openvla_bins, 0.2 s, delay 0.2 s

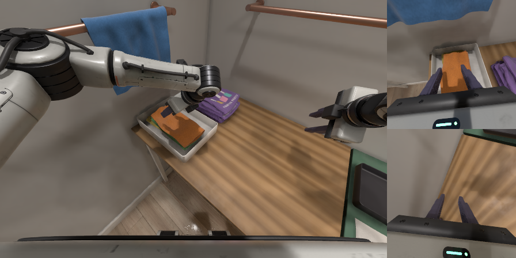R 420 -22 459, 24 8 97, -30 95 0, 44. L -96 -79 543, -51 15 84, 65 -57 50, 60. Base. Head 0 50. Camera 1278, 0 -64 -77

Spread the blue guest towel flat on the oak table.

128 128 128 128 128 128 88 128 128 128 128 128 128 120 122 128 132 128 128
